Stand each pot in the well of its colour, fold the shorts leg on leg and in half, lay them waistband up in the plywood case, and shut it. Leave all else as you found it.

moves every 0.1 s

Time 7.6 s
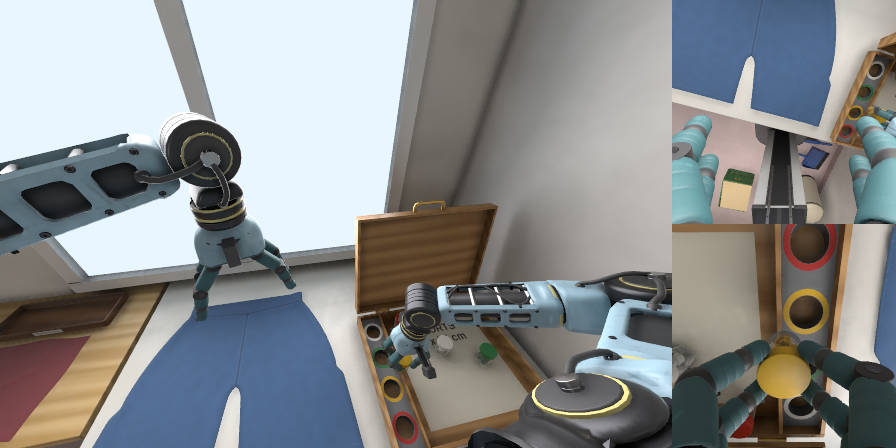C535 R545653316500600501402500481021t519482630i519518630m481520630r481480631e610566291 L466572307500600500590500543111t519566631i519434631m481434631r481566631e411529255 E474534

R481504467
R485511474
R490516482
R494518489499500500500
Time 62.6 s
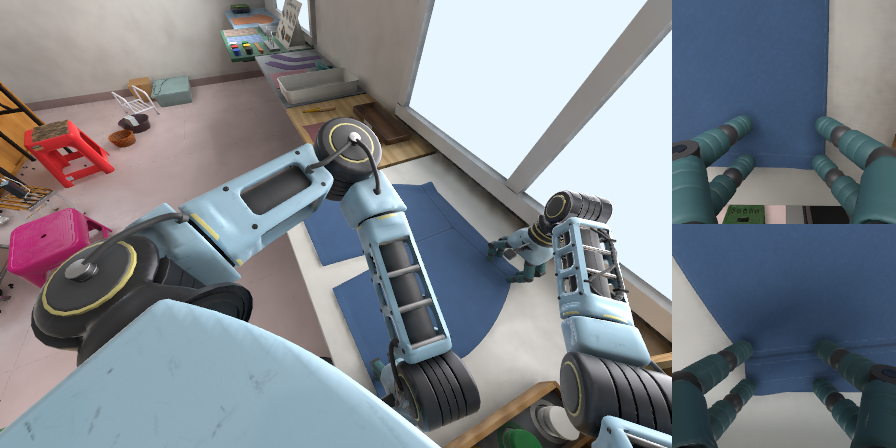C552 R615633317500600500460500592049t518467631i519532631m481533631r481467631e588586246 L530634250500600500540500408049t519533631i519467631m481467631r481533631e503549315 E535552

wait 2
R499500499
R499501499 L499501499
R499502499 L499502499
R499503499 L499503500
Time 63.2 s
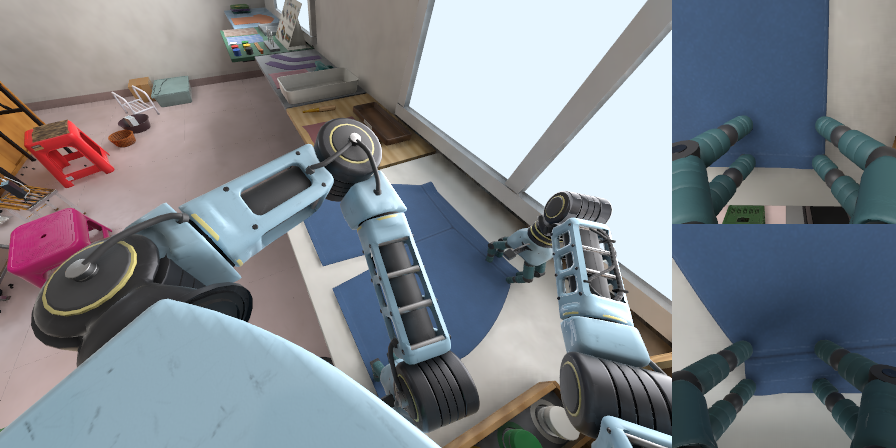C552 R615634317500600500460500592049t518467631i519532631m481533631r481467631e588586246 L530634250500600500540500408049t519533631i519467631m481467631r481533631e503550315 E535552

R499503499 L499503500
R499503499 L499503500
R499503499
hold
Ri500501501
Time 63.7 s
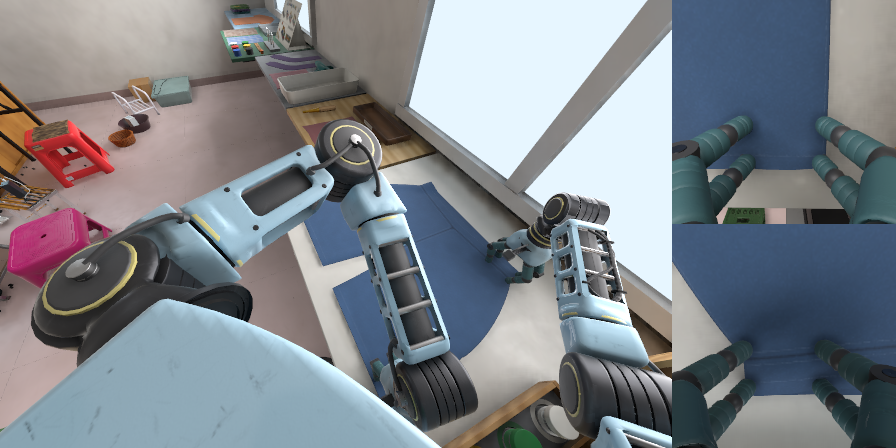C552 R615634318500600501460499592049t518467631i519532631m481533631r481467631e588586246 L531635251500600500540500408049t519533631i519467631m481467631r481533631e504550315 E535552

Rm500501501r500500501
hold
Rt500500501
hold
R498503500t500505500i500495500m500495500r500505500 L499502500t500495500i500505500m500505500r500495500
R498502501 L499502502
R498502502t500505500i500495500r500505500 L498502503t500495500i500505500m500505500r500495500
R498502502t500505500i500495500m500495500r500505500 L498502503t500495500i500505500m500505500r500495500
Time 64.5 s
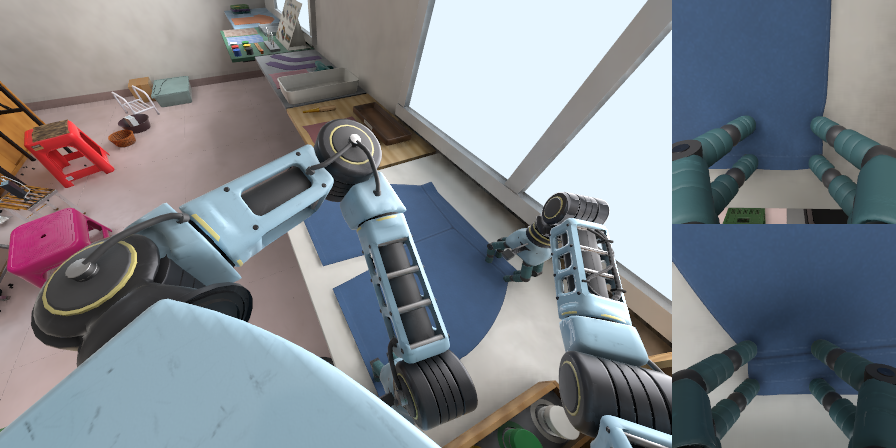C552 R615634318500600501460499592043t518471631i519530631m481530631r481470631e588585247 L531635251500600500540500408043t519529631i519469631m481470631r481530631e504550316 E535552

R498502502t500505500i500495500m500495500r500505500 L498502503t500495500i500505500m500505500r500495500
R498502502t500505500i500495500m500495500r500506500 L498502504t500495500i500505500m500505500r500495500
R498503503t500505500i500495500m500495500r500506500 L498502504t500495500i500505500m500505500r500495500
R498503503t500505500i500494500m500495500r500506500 L498502504t500495500i500505500m500505500r500495500
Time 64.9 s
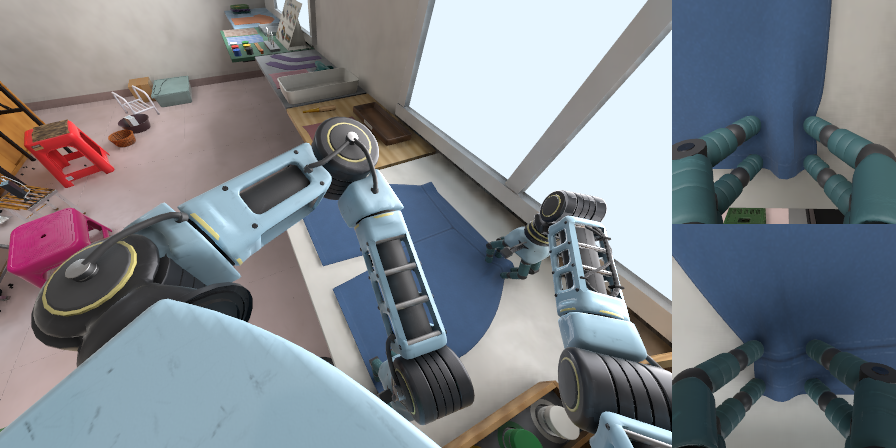C552 R614634319500600500460500592032t518477631i519525631m481525631r481476631e587584248 L530635252500600500540500408032t519523631i519474631m481475631r481525631e503550316 E535552

R497502503t500506500m500495500r500506500 L498502504t500495500i500505500m500505500r500495500
R498502503t500506500i500495500m500495500r500506500 L497502504t500495500i500505500m500505500r500495500
R498503503t500506500i500494500m500496500r500506500 L497502504t500495500i500505500m500505500r500495500
R498503503t500506500i500495500m500496501r500506500 L497502504t500495500i500505500m500504500r500495500
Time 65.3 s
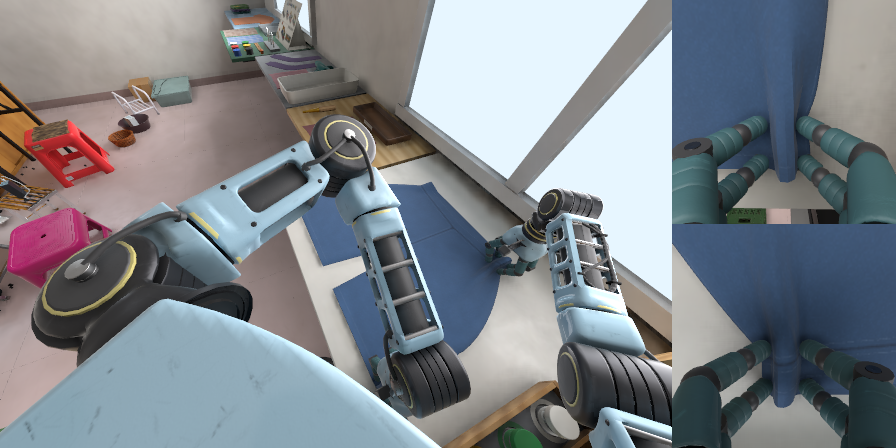C552 R614634321500600500460500592022t518482631i519520631m481521631r481482631e587583249 L530635253500600500540500408022t519517631i519479631m481479631r481520631e502549317 E535552

R498502502t500506500i500495500m500496501r500506500 L497502504t500495500i500504500m500504500r500496500
R498502502t500506500i500494500m500496501r500506500 Lt500495500i500504500m500504500r500496500
R498503502t500506500m500495500r500506500 L497502504t500495500i500504500m500504500r500496500
R498503503t500507500i500494500m500495500r500506500 L497502504t500494499i500504500m500504500r500496500
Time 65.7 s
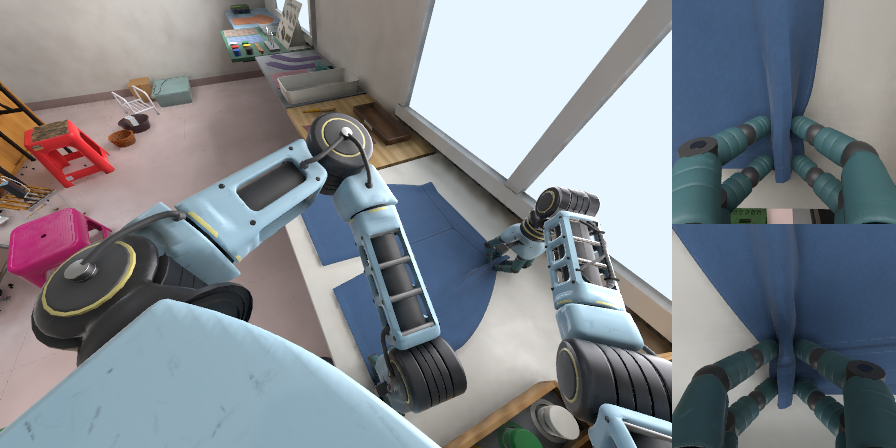C552 R613634322500600500460500592011t519489632i519515631m481516631r481488631e586582250 L529635254500600500540500408013t519513632i519483631m481484631r481515631e501549318 E535552

R498503503t500507499i500494500m500495500r500506500 L497502504t500494499i500505500m500504500r500496500
R498502503t500507499i500494500m500495500r500506500 L497503504t500499499m500504500r500495500
R498503503t500502499i500493499m500494500r500507499 L497502504i500505500m500499500
R498503502t500502499i500497499m500494500r500502499 Li500500499r500494500
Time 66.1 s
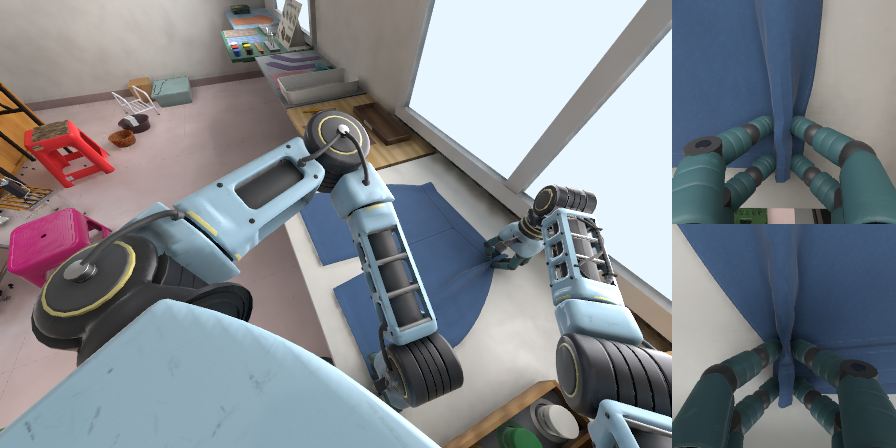C552 R613634323500600500460500592003t519492633i519512632m481512632r481492633e586580252 L529634256500600500540500408009t519512631i519486631m481486631r481512632e500549319 E535552

Rt500505498i500495498m500497499r500505498 L498503502i500499500
R499503500t500514494i500483492m500484492r500519491 Lt500499500r500494499
Rt500522488i500471483m500473484r500531481 Lt500496498i500506498m500506498r500493497
R500502499t500527483i500463475m500465476r500538473 L499502500t500487494i500520491m500520491r500480489
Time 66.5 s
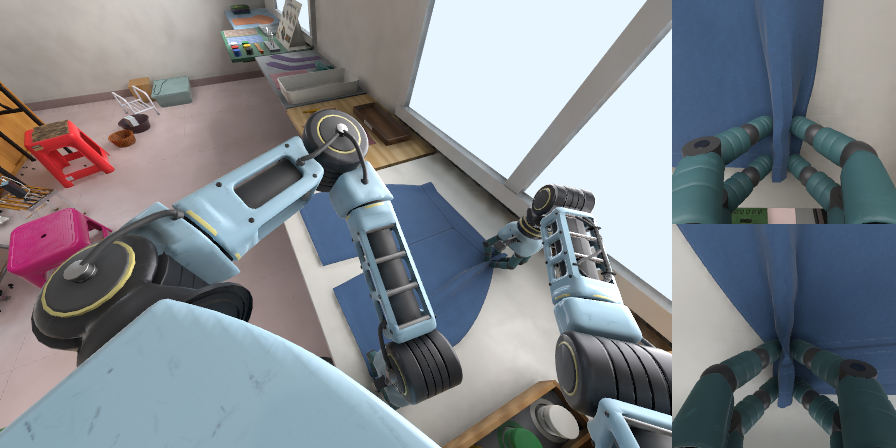C552 R612634323500600500460500592002t519493632i519511632m481511632r481492632e585580252 L528634256500600500540500408010t518512631i519485631m481484631r481509632e499549320 E535552

Lt500479489i500531483m500532483r500469480
Lt500480488i500532480m500531481r500469478
Li500530481
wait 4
R499500500500500499500 L498498501
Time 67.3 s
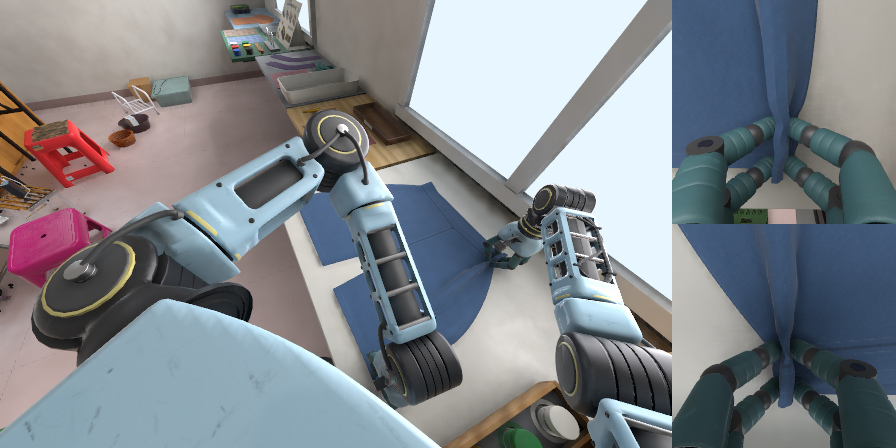C552 R612634323500600500460500592001t519493632i519511632m481511631r481493632e585580252 L528635256500600500540500408001t518507629i519490629m481488629r481506630e499549319 E535552

R499499500 L498494502499500501500
R498496500501501498500 L497487504
R498494500501501497500 L496482505499500502500
R497491501502501496500 L495475507499500502500
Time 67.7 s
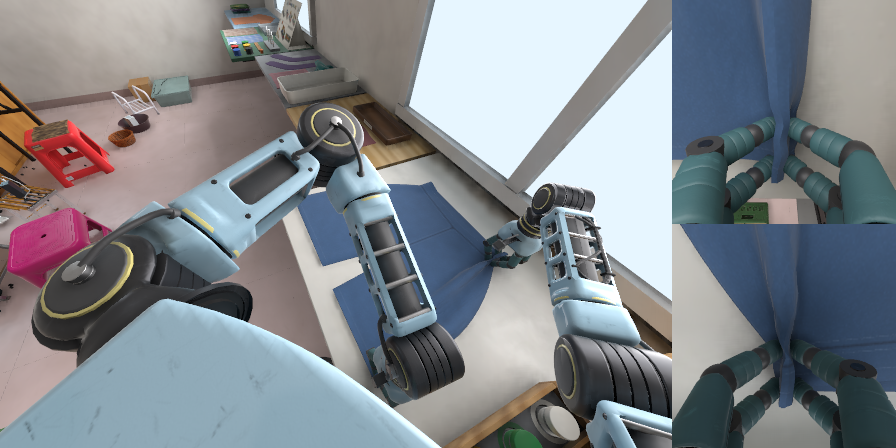C552 R612633323502600501460500592001t519494632i519511632m481511631r481493632e585581251 L528632257499600499540500408001t518507629i519490629m481488629r481506630e497547320 E535552

R496489501502500496500i500464475 L495470508
R496487502502500496500 L494467510499500503500
R496486503502500495500 L494466511499500503500
R496486503502500495500 L493466513499500503500
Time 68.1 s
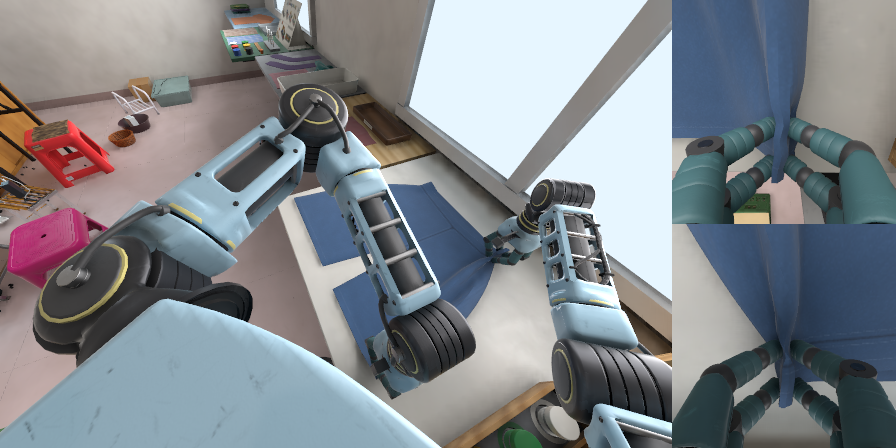C552 R611629324507600503460500592001t519494632i519511632m481511631r481493632e585583250 L526621260496600498540500408001t518507629i519490629m481488629r481506630e492542323 E535552

R496487503502500495500 L492467514499500503500
R496487503502500496500 L491468515499500503500
R495487503502500496500 L491468515499500503500
R495487504502500495500 L491469516499500503500
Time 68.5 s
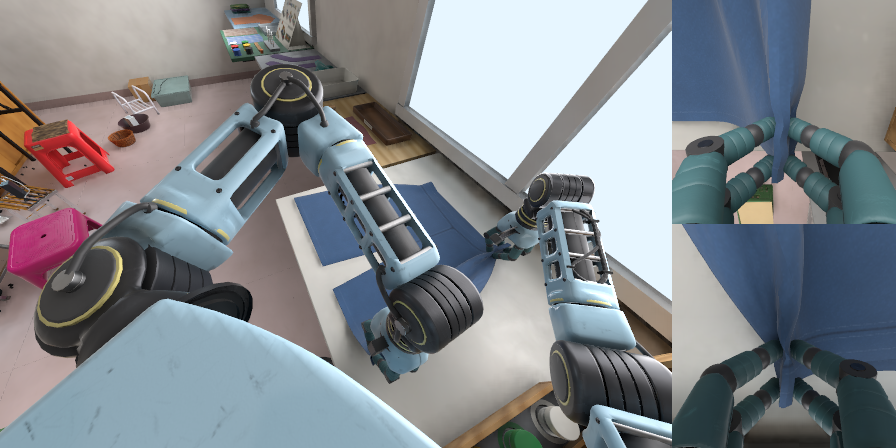C552 R610626325511599505460500592001t519494632i519511632m481511631r481493632e585583249 L524612265494600497540500408001t518507629i519490629m481488629r481506630e485537326 E535552

R495487504502500495500 L491469517499500503500
R495488504502500495500 L490470518499500503500
R495488504502500495500 L489471519499500503500
R495488504502500495500 L489471520499500503500
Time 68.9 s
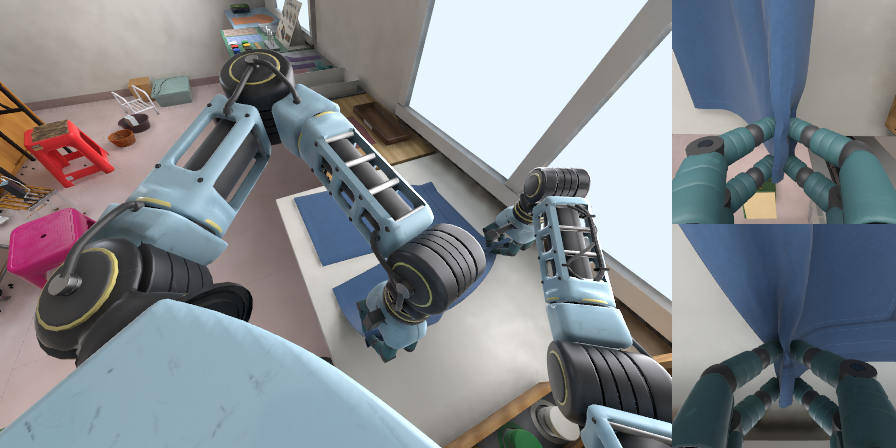C552 R609622327516598507460500592001t519494632i519511632m481511631r481493632e584584250 L521602271491600496540499408001t518507629i519490629m481488629r481506630e477534329 E535552

R495488505502500495500 L489472520499500503500
R495489504502500496500 L489474518499500503500
R495490504502500496500 L491478516499500503500
R496493502 L492482512
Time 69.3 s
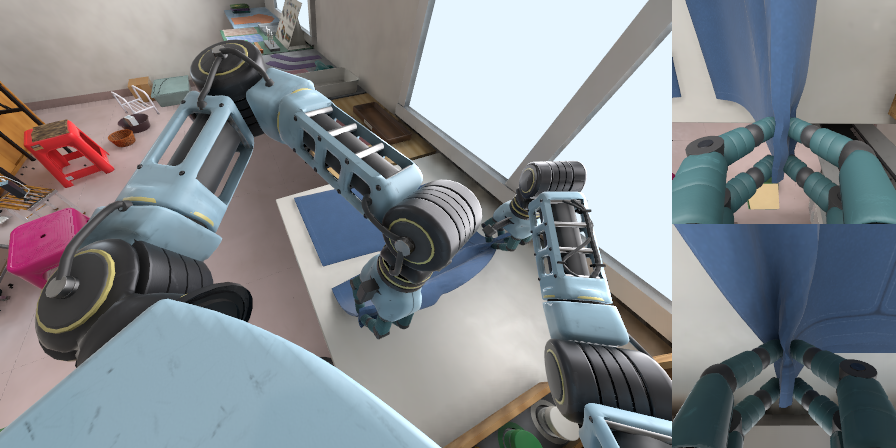C552 R607619329521597509460500592001t519494632i519511632m481511631r481493632e583583250 L518594277489599494540499408001t518507629i519490629m481488629r481506630e468532330 E535552

R498495501 L494487509
R499496500500500498500 L496491505
hold
hold
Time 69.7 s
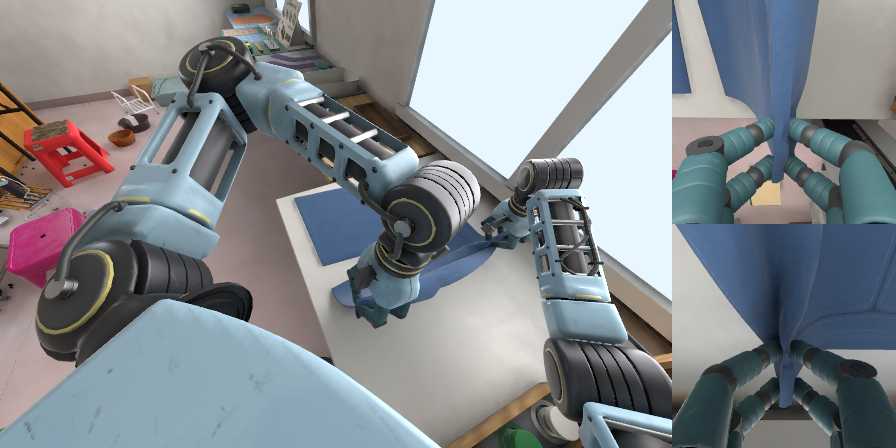C552 R607617329522597509460501592001t519494632i519511632m481511631r481493632e583583251 L517591279488599494540499408001t518507629i519490629m481488629r481506630e465531331 E535552

L499499499500499501500
Le501497499
hold
hold
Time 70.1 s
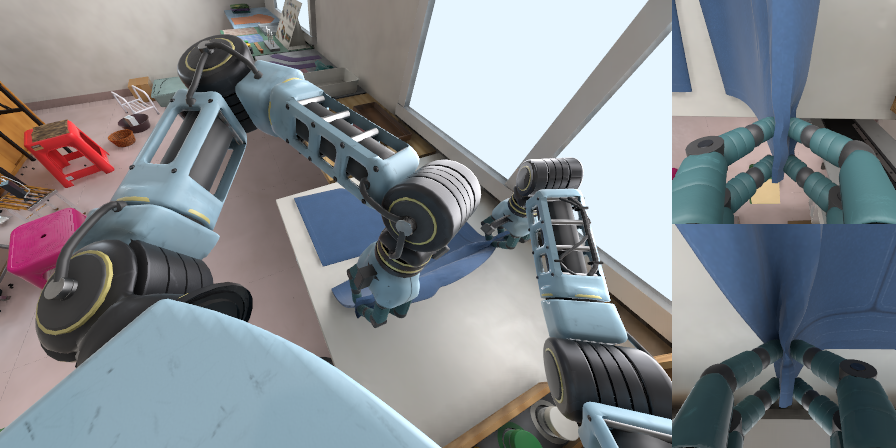C552 R607618329523597509460501592001t519494632i519511632m481511631r481493632e583583251 L516591279487599494540500409001t518507629i519490629m481488629r481506630e465531331 E535552

hold
hold
B502505498
B507515495
B512526491
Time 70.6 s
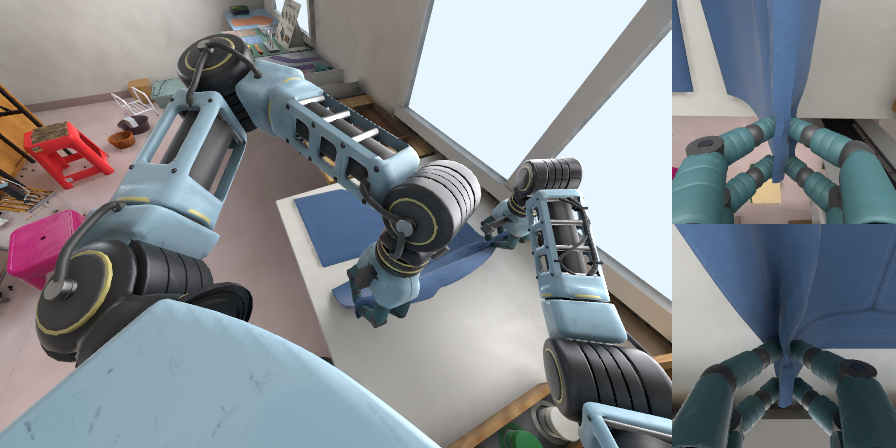C552 R607618330522597509460500592001t519494632i519511632m481511631r481493632e582583252 L516591279487599494540500409001t518507629i519490629m481488629r481506630e464531332 E535552

R498501503500500500500 B517536487
B521545484
B525553481
B527558480
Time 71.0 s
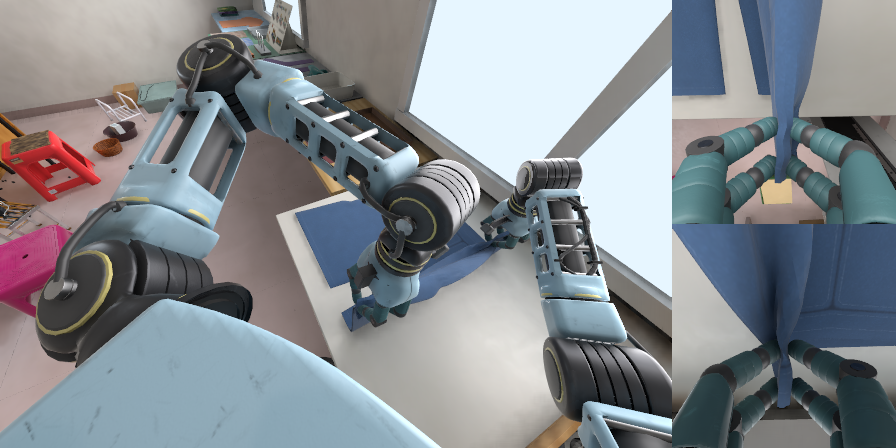C552 R607618330522597509460500592001t519494632i519511632m481511631r481493632e583583251 L516591279487599494540500409001t518507629i519490629m481488629r481506630e465531331 E535552

B529561478
B530562478
B530562477
B529560479
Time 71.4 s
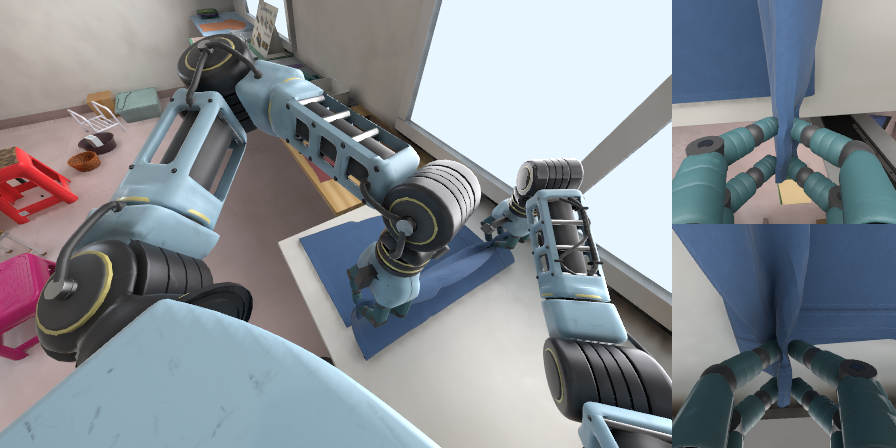C552 R607618329522597509460500592001t519494632i519511632m481511631r481493632e583583251 L517591279487599494540499409001t518507629i519490629m481488629r481506630e465530330 E535552

B527557480
L500500497 B524550482
B520542485
B515533488
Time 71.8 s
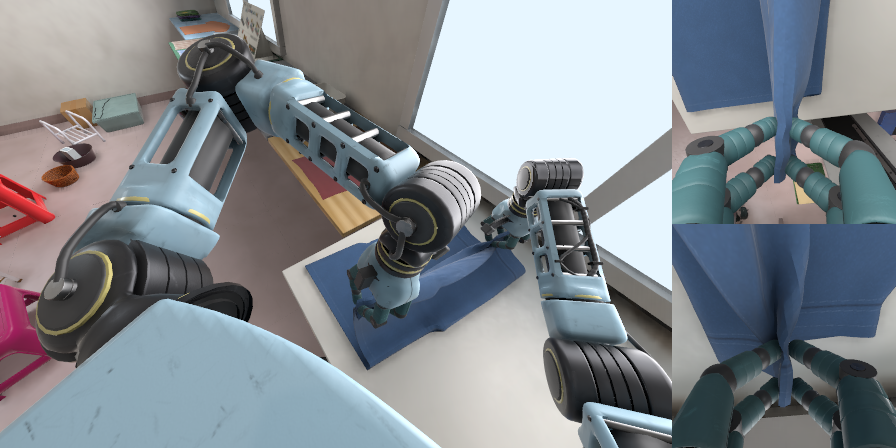C553 R607618329522597509460501592001t519494632i519511632m481511631r481493632e584583250 L517591279487599493541499409001t518507629i519490629m481488629r481506630e466530330 E535552

B511523492
B506512495
hold
hold
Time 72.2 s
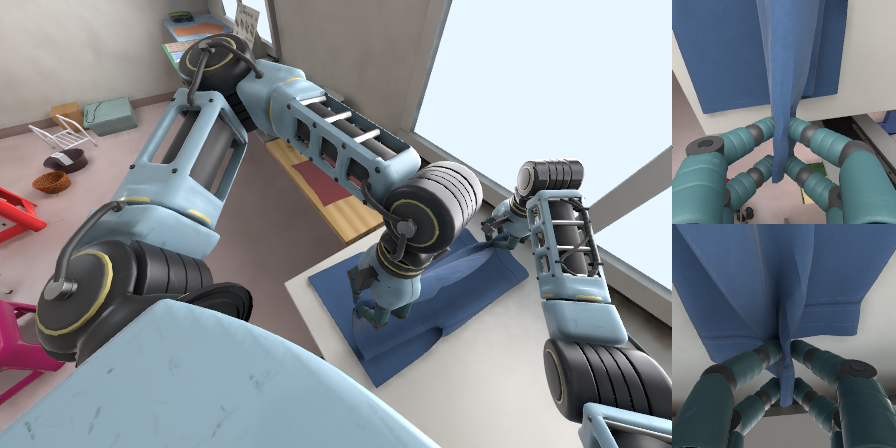C553 R607618329522597509460501592001t519494632i519511632m481511631r481493632e583583250 L517591278487599493541499409001t518507629i519490629m481488629r481506630e466530330 E535552

hold
hold
hold
R499500500 L499500500
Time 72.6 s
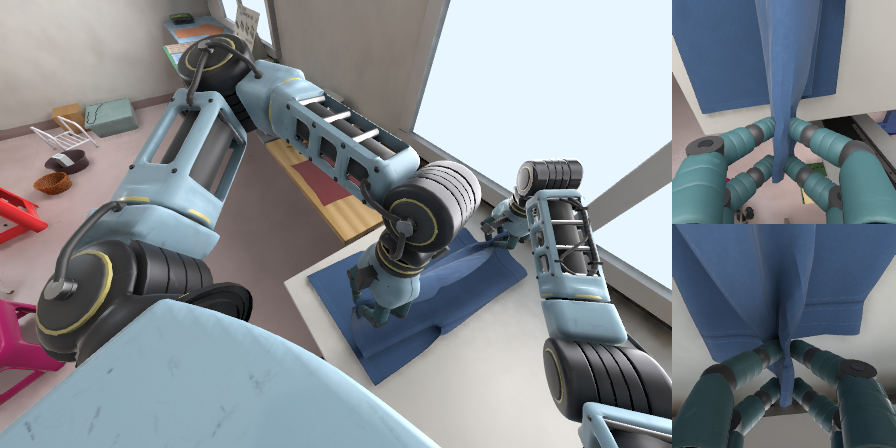C552 R607618329522597509460500592001t519494632i519511632m481511631r481493632e583583251 L517591279487599494541499409001t518507629i519490629m481488629r481506630e465530331 E535552

hold
R500499498
hold
hold
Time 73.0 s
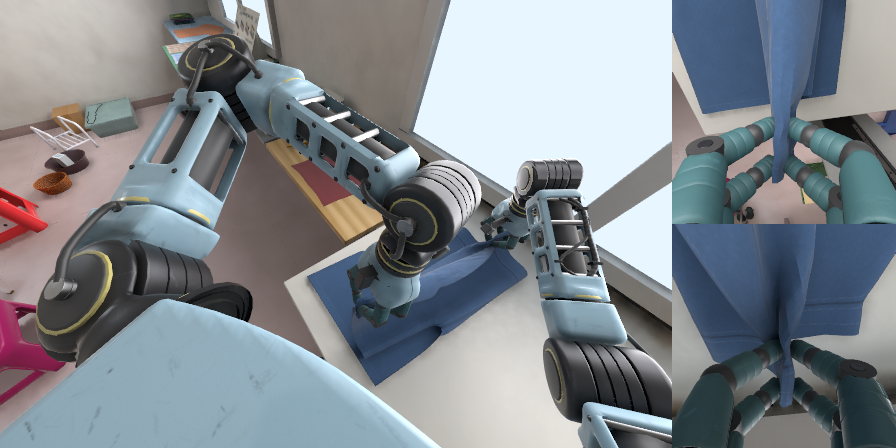C552 R607618329522597509460500592001t518494632i519511632m481511631r481493632e583583251 L517591279487599494541499409001t518507629i519490629m481488629r481506630e465530331 E535552

L500498498
R501499498500499500500 L502496497500499500500
R501498496500498500500 L504492495500498500500
R502497495500497500500 L506488492500497500500
R502496493501496499500 L508484490500496501500
